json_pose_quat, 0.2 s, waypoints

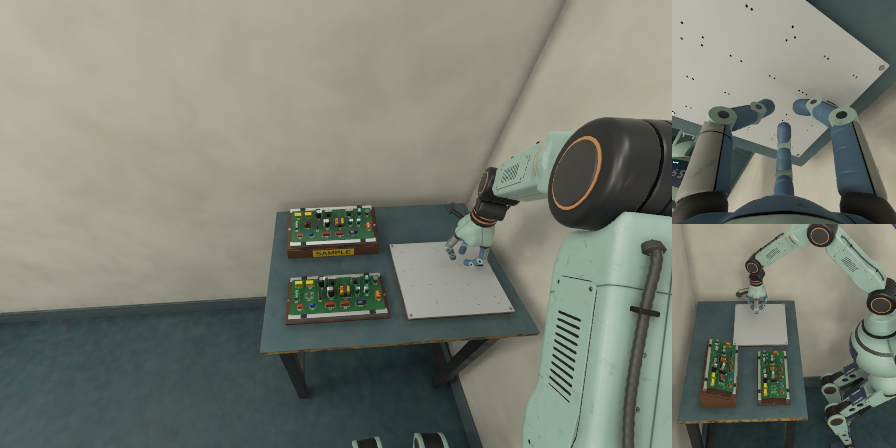R 483 -182 70, 1 0 -100, -4 -100 0, 26, tips 0 -21 146, 18 10 146, -18 11 146. Base. Camera 55 204 685, 68 -5 -73, -7 -100 0
{"arm": {"position": [0.483, -0.182, 0.070], "rotation": [0.001, -1.000, 0.022, -0.003], "gripper": 0.026, "thumb": [0.000, -0.021, 0.146], "index": [0.018, 0.010, 0.146], "middle": [-0.018, 0.011, 0.146]}, "base": [0.000, 0.000, 0.000]}

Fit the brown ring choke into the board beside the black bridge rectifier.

{"arm": {"position": [0.496, -0.255, 0.053], "rotation": [-0.002, -1.000, 0.020, -0.004], "gripper": 0.025}, "base": [0.000, 0.000, 0.001]}
